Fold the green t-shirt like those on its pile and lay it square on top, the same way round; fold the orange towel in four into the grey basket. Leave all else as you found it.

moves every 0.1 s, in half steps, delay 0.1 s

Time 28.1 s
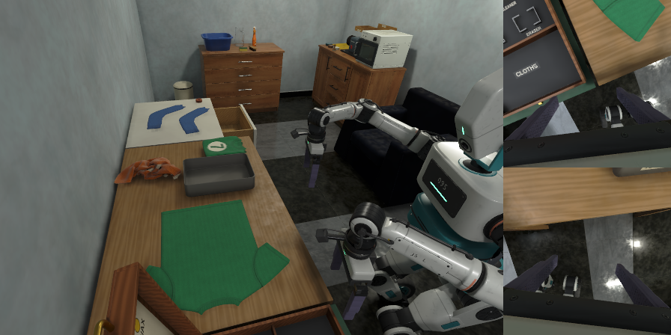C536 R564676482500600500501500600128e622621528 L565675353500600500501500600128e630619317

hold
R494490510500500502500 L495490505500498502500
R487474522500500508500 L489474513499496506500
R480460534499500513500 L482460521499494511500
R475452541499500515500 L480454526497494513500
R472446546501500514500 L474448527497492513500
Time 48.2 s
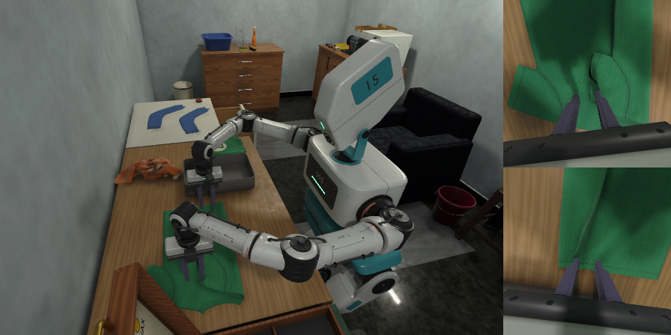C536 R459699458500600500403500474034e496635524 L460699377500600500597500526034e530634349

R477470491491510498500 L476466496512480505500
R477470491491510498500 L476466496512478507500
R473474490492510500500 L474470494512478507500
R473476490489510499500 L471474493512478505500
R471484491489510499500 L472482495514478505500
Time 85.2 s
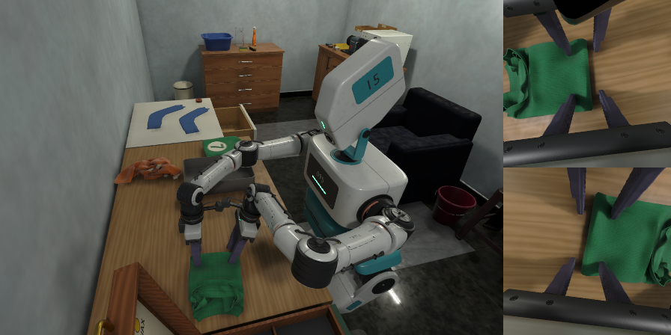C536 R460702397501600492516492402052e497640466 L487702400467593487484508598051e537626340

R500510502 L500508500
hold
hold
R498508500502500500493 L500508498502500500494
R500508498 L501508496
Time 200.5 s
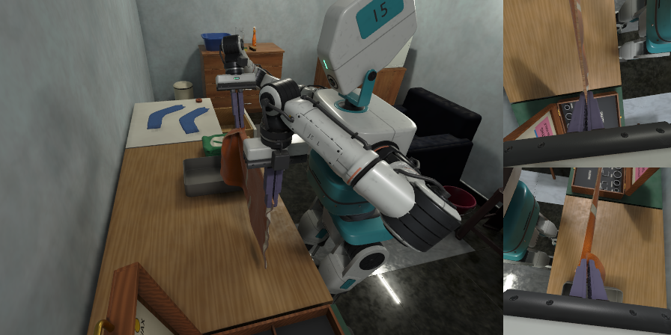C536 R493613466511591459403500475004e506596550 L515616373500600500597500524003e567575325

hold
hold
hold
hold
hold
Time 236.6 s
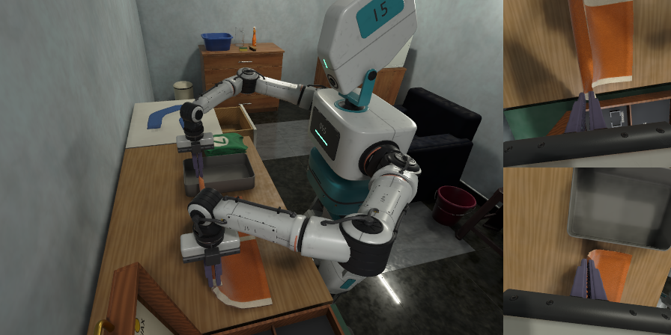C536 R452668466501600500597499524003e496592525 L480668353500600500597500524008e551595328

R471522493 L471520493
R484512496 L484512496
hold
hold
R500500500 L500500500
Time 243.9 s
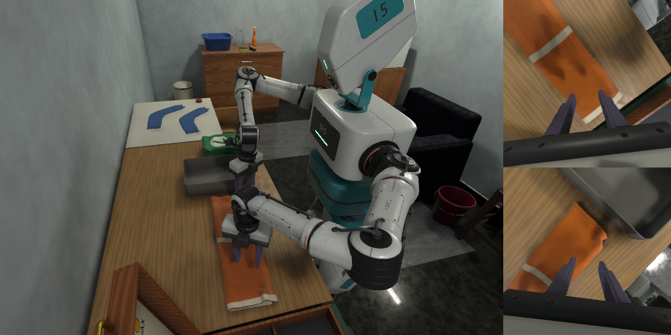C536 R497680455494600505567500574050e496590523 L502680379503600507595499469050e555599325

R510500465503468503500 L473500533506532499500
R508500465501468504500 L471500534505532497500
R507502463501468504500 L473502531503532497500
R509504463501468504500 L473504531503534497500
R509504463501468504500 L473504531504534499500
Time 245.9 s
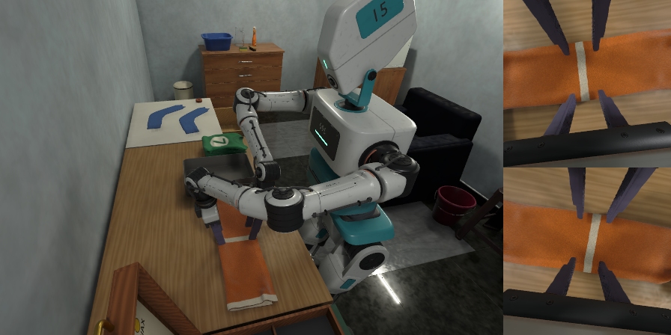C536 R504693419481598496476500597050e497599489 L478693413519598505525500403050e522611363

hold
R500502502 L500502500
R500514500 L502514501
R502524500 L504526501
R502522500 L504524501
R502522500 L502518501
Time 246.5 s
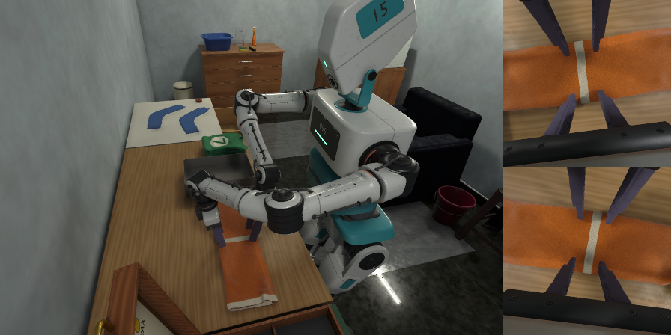C536 R504697419481598496476499597050e497601488 L479697413519598505525500403050e523612364

R502522500 L502516501
R502518500 L500516500
R500512500 L500512500
R500508500 L500508500
R500506500 L500506500
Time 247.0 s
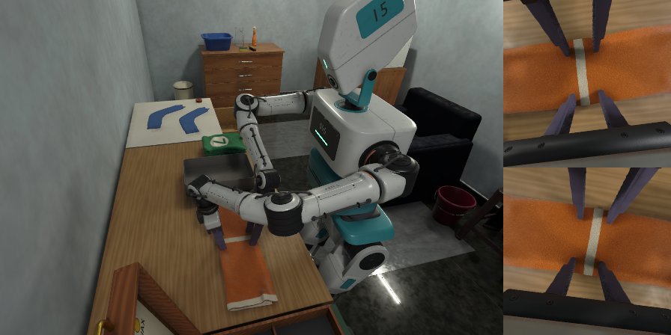C536 R504701419481598496476500597050e497604487 L479701413519598505525500403050e523615364

R500506500
R500506500 L500502500
R500506500 L500504500
hold
hold
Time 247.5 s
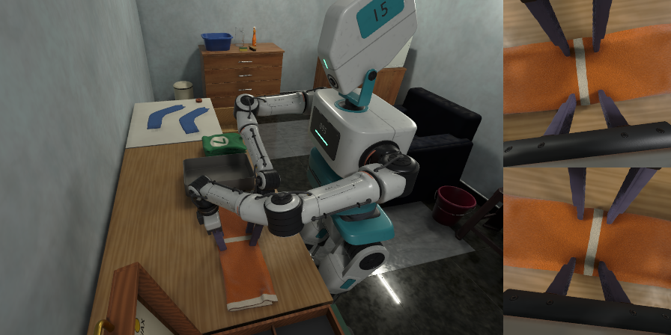C536 R504702419481598496476500597050e497604487 L479701413519598505525500403050e523615364

hold
L502504500
L502508500
L500508500
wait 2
R500506500
R500508500500500500494 L500508500500500500494
R500506500
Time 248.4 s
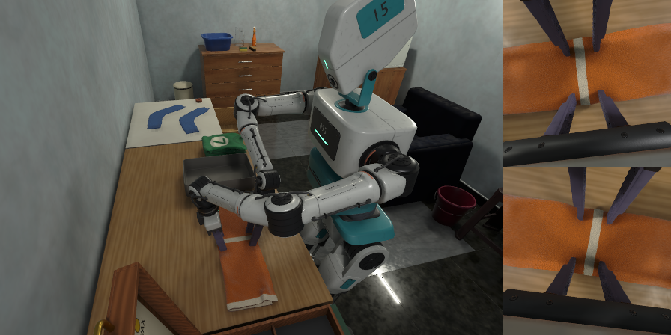C536 R504702419481598496476500597050e497604487 L479702413519598505525500403049e523616364

R500506500500500500494
L500506500
hold
hold
R500506502500500500494 L501508498500500500495
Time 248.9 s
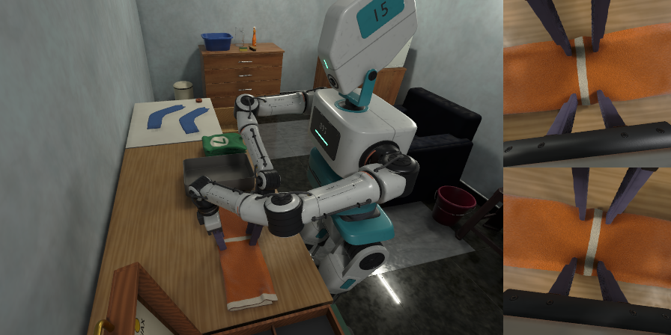C536 R504702419481598495476500597044e497604487 L479702413519598505525500403044e523616364

hold
hold
R500508500 L500506498
hold
hold
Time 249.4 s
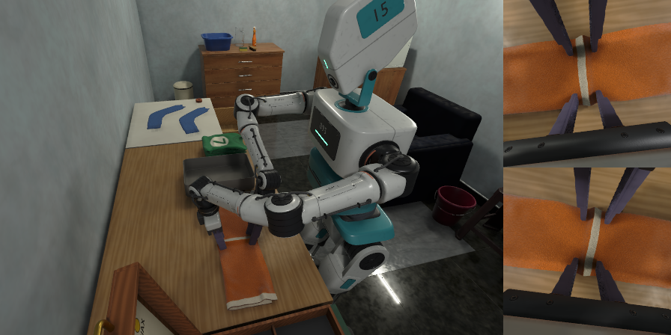C536 R504702419481598495476500597039e497604487 L479702413518598505525500403039e523616364

R500506502500500498495 L500508498500500500494
hold
hold
hold
R500508502502500500500
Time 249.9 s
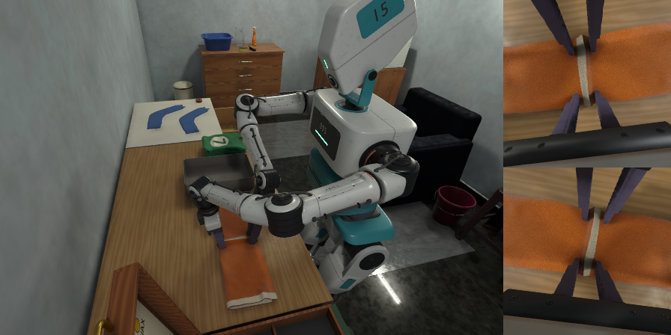C536 R504702419481598495476500597034e497604487 L479702413518598505525501403034e523616364

L501506498
R500506502500500500494 L501506498500500500494
hold
L500508500
hold
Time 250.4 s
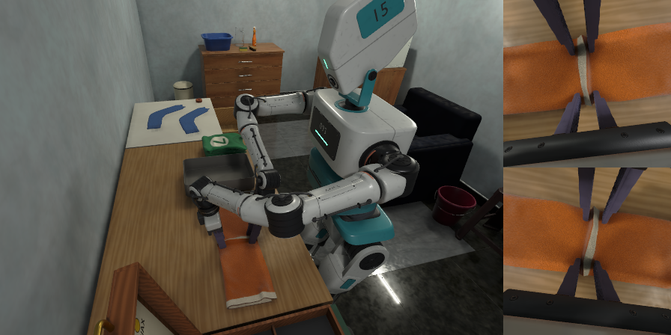C536 R504702419481598495476500597029e497604487 L479702413518598505525501403028e523616364

R500508500502500500494 L500506498500500498494
hold
hold
R500506502
R500506502500500498494 L500508500498500500494
hold
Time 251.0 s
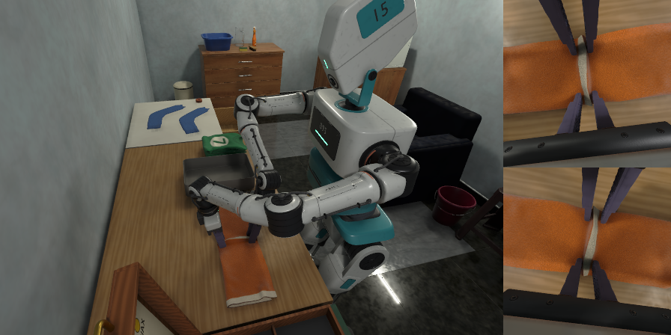C536 R504702419481598495475500597023e497604487 L479702413519598505525500403023e523616364

hold
hold
R498506500500500500494 L500506498500500500493
hold
L500508498
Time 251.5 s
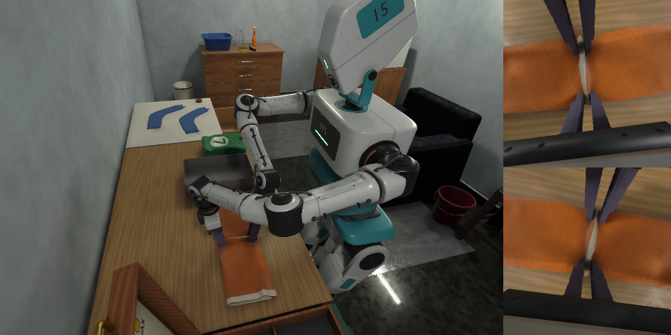C536 R504702419481598495475500597015e497604487 L479702413518598504525500403015e523616364

hold
R500506500500500500494 L500508498500500500494
hold
R499506502502500500496
hold
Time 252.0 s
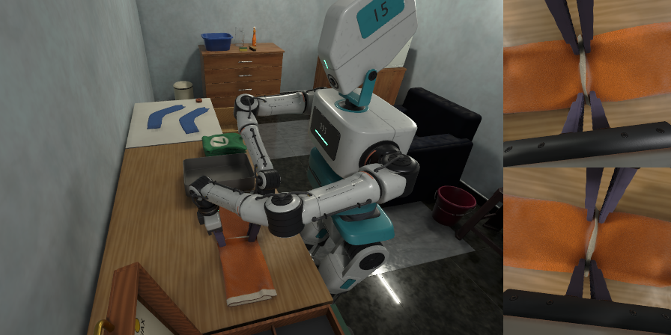C536 R504701419481598495475500597011e497604487 L479702413518598505524500403014e523616364

R499508502500500500496 L501506498500500498494
hold
hold
R499506502
L500508500500500500495
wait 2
R500490502 L501492498
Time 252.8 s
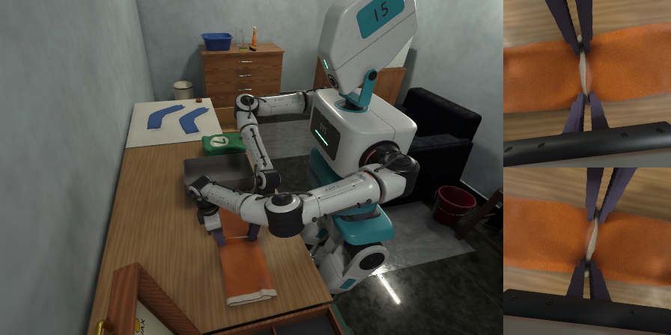C536 R504702419481598495475500597010e497604487 L479702413518598505524501403012e523616364

R500474502 L501476498
R498460500 L500462500
R500452500500500500496 L500452500
R500448500 L500446498
R500446500 L500446500500500500497
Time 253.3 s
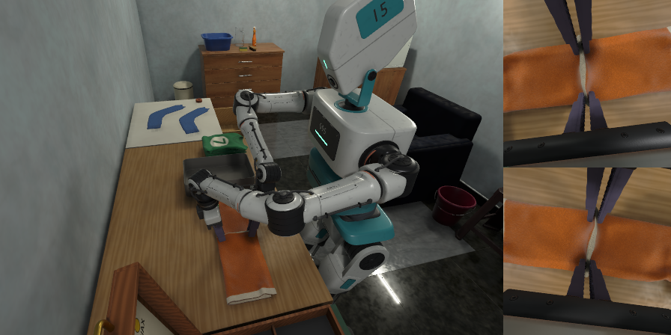C536 R504694419481598495476500597010e497600489 L479694413518598505525500403010e523612362

R500448500e503464505 L498448500500500500497e502468500
R500450500 L500452500500500498497
R500456500 L500456500
R500464500 L500462500500500500497
R500480500 L500478500
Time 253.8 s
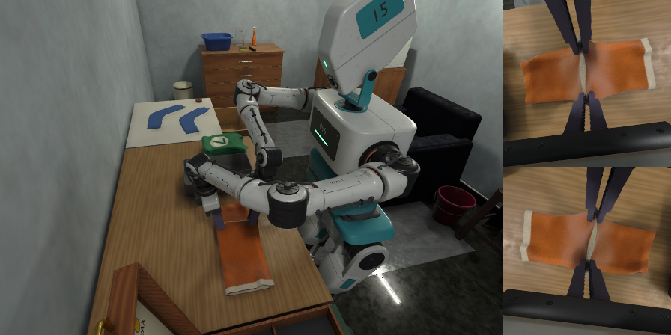C536 R504680419481598495476500597009e497592491 L479680413519598505525500403009e523605361

R500494500 L500494500500500500497
R500500500
L500502500500500500497
L500500500500500500497
L500500500500500500497
hold
R500500500 L500500500500500500497
R500484500 L500486500500500500497
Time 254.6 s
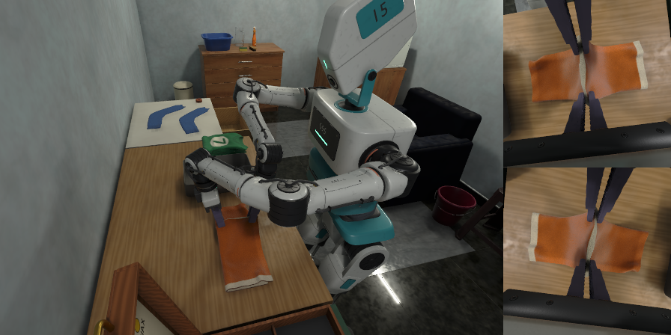C536 R504677419481598495476500597009e497590492 L479677413519598505525500403009e523603361

R500466500 L498468500500500500497
R502454500 L498454500500500500497
R502452500 L500450500500500500497
R500448498 L500448500e504468499
R500448500 L500448500
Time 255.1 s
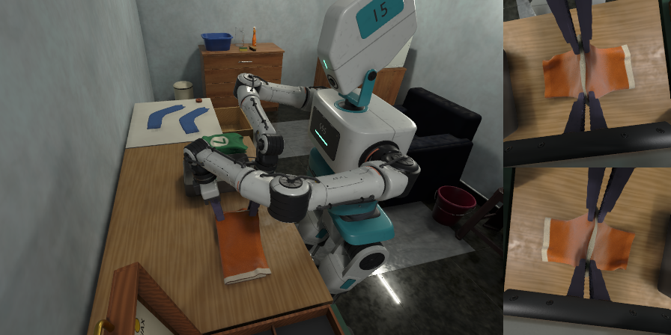C536 R504668419481598495476500597009e498586493 L479668413519598505524500403009e523599361

R500444500 L500444500500500500497
R500442500e510468506 L498442500
R498438500500494502500e510466508 L498436500500496502500
R497436503501488504500e509468512 L498430499499490504500
R494434508499486504500e509470518 L495428495499486504497
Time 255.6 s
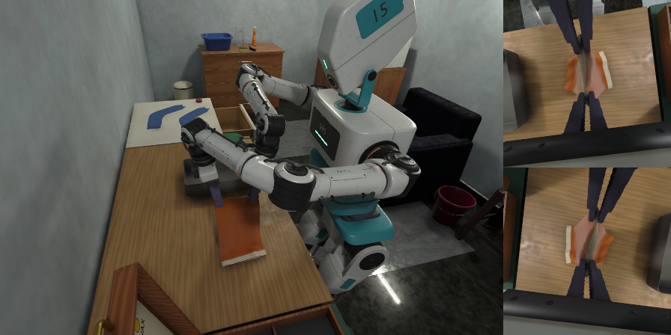C536 R504652419480598495474500597009e500578495 L479652413518598505526500403009e524591362

R490434511499486504500 L495430495499484504497
R488446511499482506500 L495442495499482506497
R488462509500480508500 L493454496500480508497
R484474510502478508500 L492466494500478508497
R482480513502474510500 L493472496502474508497e515478486
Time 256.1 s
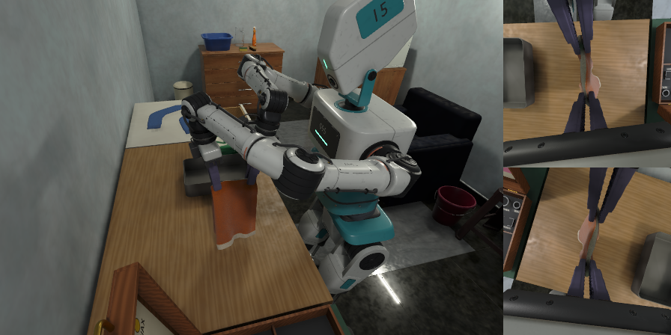C536 R502636421476597490459499591009e502572501 L477635412511599507540502409009e527583361

R481482513502472510500 L493474496502472510497
R479482514502472510500 L493474496500472510497
R477484514502472510500 L493476496502472510497
R475488514502472510500 L493478496502472510497
R471490515503472512500 L492480494502472510497
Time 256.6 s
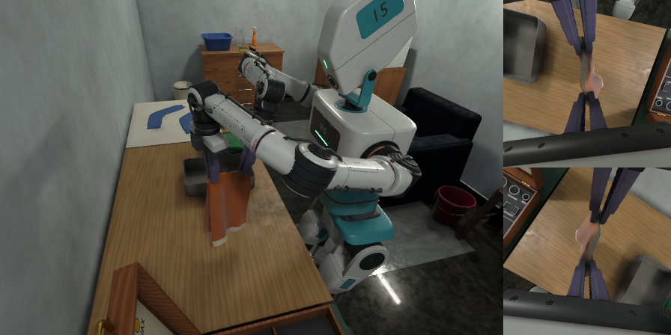C536 R496631425471595485437493578009e501572508 L475628411500600510562508422009e531578356

R471490515503472512500 L490484494502470510497
R469490516500470510500e500504535 L490486494502470510497
R468490514500470510500 L491486496500470510500
R466490514503470512500 L491488496500470510497
R466492512503470512500 L489490497502470510500e513486493
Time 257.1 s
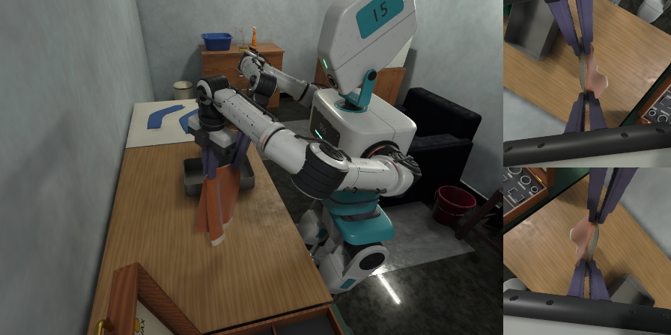C536 R488628429467592478420485558009e501574518 L473623409487599510580516442008e534575353

R466492512502472510500 L489492497502472510500
R466492512503472512500 L489492497502472510500
R465492509503472512500 L489494497503470512500
R467492508503472512500 L487496499505470511497
R465492507503472512500 L487496499505472511500
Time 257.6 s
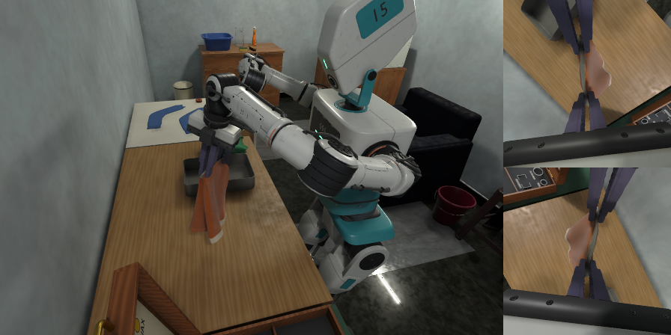C536 R478626432465589471409475533009e501578526 L470621408475597507591526466008e537572351

R461494508505472513500 L486496501505472511500
R460494506505472513500 L486496503503472512500
R460494504505472511500 L484496504503472512500e504486507
R458494506505474511500 L485496506505474511500e500486510
R460494504503474512500 L483498506505474511500e499490511
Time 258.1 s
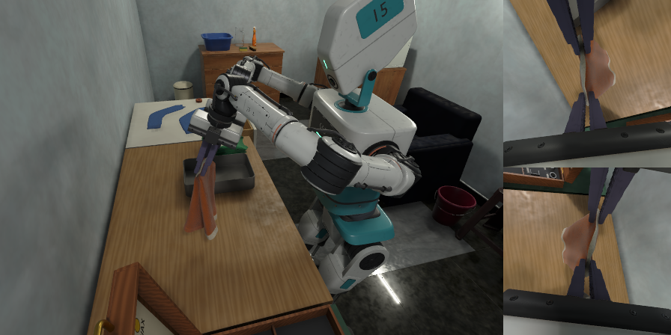C536 R468624434464586465407464507010e501581531 L466620409464593502593537493008e538570351

R457494502503474512500 L483498506505474511500
R456496505503474512500 L483498506505474511500
R458494504503474512500e499506506 L481498507502474510500
R458494504503476512500 L481500507502476510500
R456496505503476512500 L479500507505476511500
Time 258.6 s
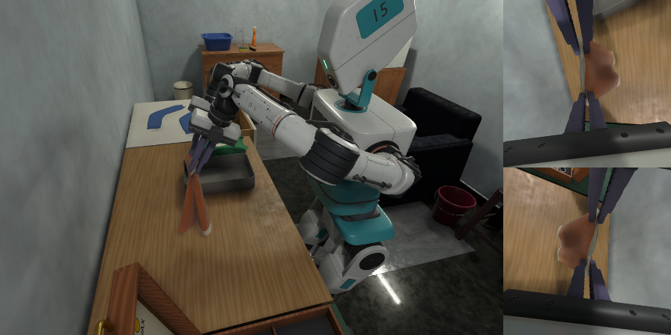C536 R456623435465584459412455483010e500585533 L461619411455589495588545516008e537568355

R455498503503478512500 L479500507505476511500
R453496503503478512500 L475500508502478510500
R454496505503480512500 L471500509500480510500
R452496508501480512500 L470502512501480512497
R450496506501482512500 L468502512501480512500
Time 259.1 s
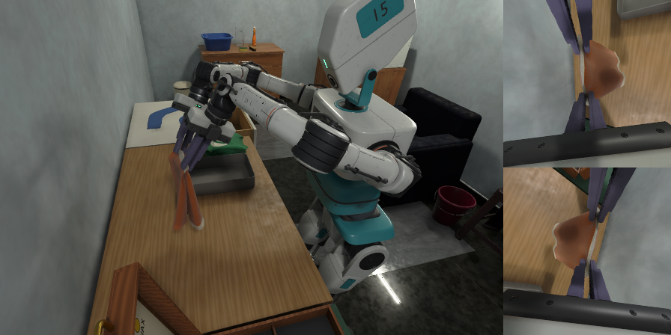C536 R443622436466582454423448464010e499588532 L455619413448585487577553535008e534567361

R452498506500482510500 L466502514500482510500
R454498505500484510500 L466504512502484510500
R456496505500484510500 L468504512502484510500e489500538
R460498504502486510500e496498483 L472502513500484508500
R474498502501490506500 L482500509499490506500
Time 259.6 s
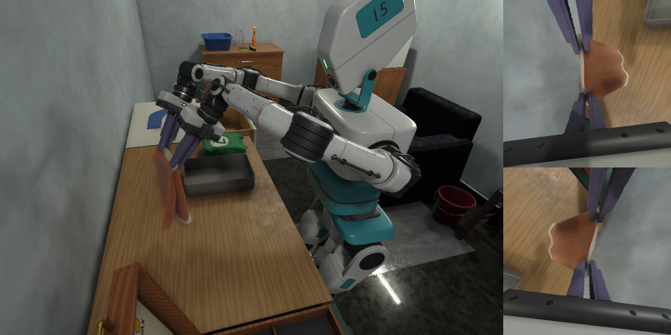C536 R430621438467579448435441451010e497591529 L445621417443580479565559548008e530567371

L493500504
R500500500499500502500
hold
R500500502500500500500
hold
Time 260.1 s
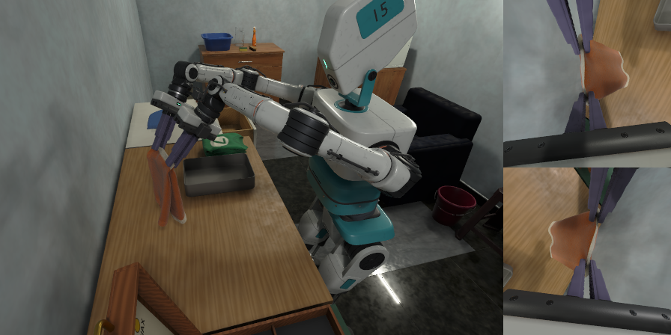C536 R427621438467578447439439448010e497591528 L443621418442578477561561551008e529567375

hold
hold
hold
hold
hold
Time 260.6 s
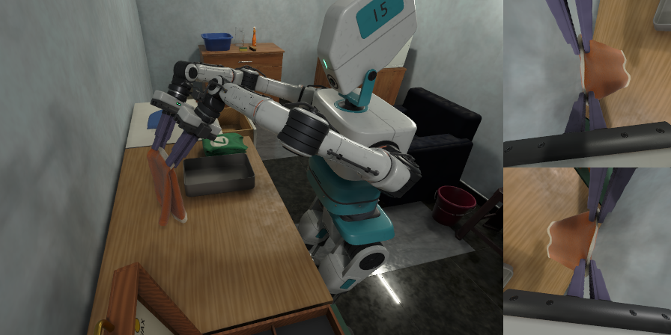C536 R427621439467578447439440448010e497591527 L443621418442578477561561551008e529567375

hold
hold
hold
hold
hold
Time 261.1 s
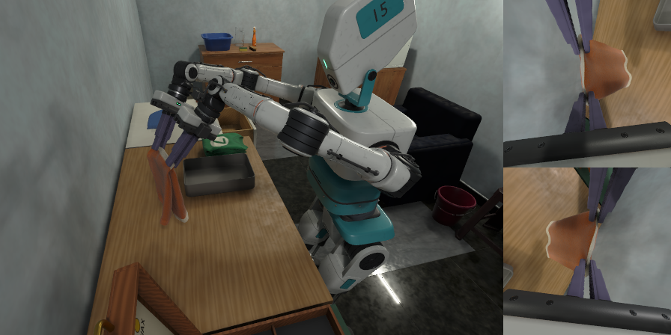C536 R427621438467578447439440448010e497591527 L443621418442578477561561551008e529567375

hold
hold
hold
hold
hold
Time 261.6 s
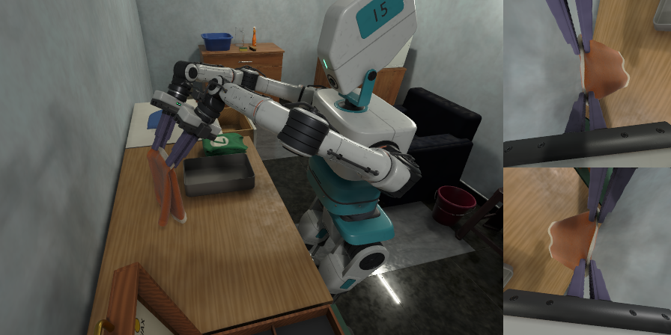C536 R427621438467578447439440448010e497591527 L443621418442578477561561551008e529567375

hold
hold
hold
hold
hold
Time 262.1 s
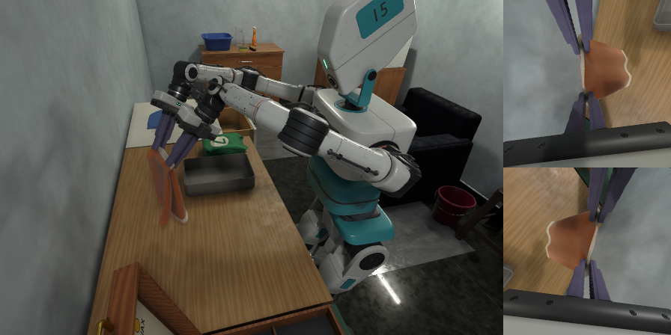C536 R427621438467578447439440448010e497591527 L443621418442578477561561551008e529567375

hold
hold
hold
hold
hold
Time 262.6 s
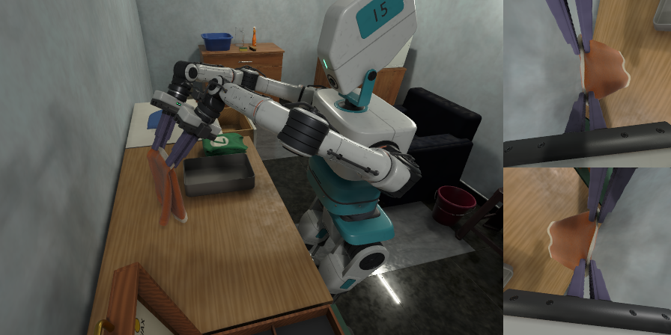C536 R427621438467578447439440448010e497591527 L443621418442578477561561551008e529567375

hold
hold
hold
hold
hold
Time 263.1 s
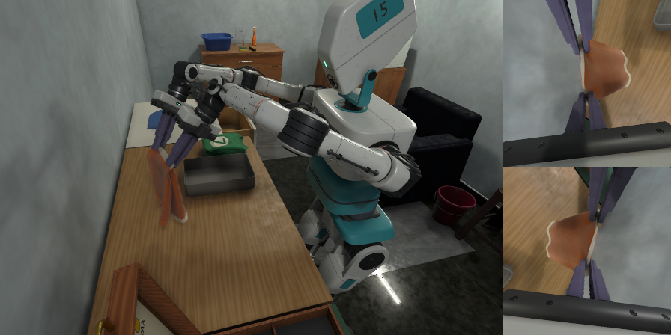C536 R427621438467578447439440448010e497591527 L443621418442578477561561551008e529567375

hold
hold
hold
hold
hold
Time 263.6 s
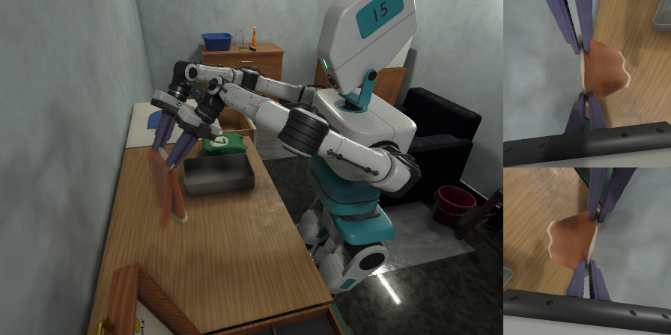C536 R427621438467578447439440448010e497591527 L443621418442578477561561551008e529567375

hold
hold
hold
R480500486495500505500 L480500486495500505500
R458502473491500513500 L458502473491500513500
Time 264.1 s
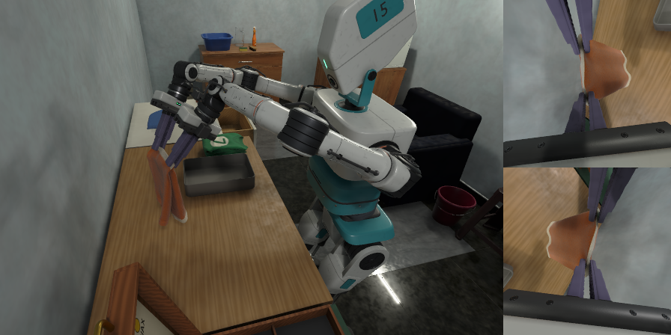C536 R427621438467578447439439449010e497591527 L442620418442578476561561550008e529567375

R444506464487500515500 L444504464488500517500
R439504461484502518500 L439504461486500518500
R439502460484502518500 L439502460486500518500
R437502462484502520500 L439502461486502520500e491514506
R444504464486502518500 L444502464486502518500e493512506
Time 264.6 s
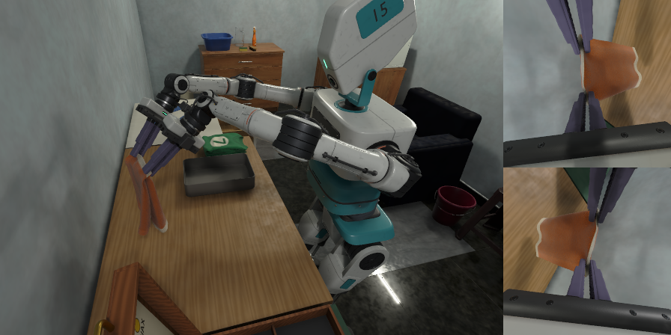C536 R411622428456565438449425457010e495596520 L427622408431565468551575542008e526572376

R454502470487502515500 L454502470489500515500e491514506
R473498482 L475500483494500510500
hold
R500498500
L500498500
